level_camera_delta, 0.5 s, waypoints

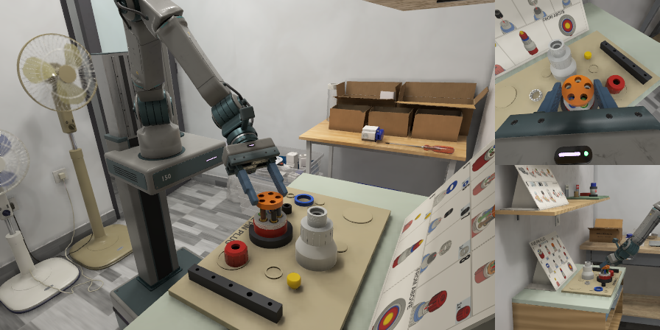R 25 284 537, 33 60 -73, -91 0 -42, 55. Camera 394, -2 38 93, 100 6 0

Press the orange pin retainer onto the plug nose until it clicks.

R501511500500501501490
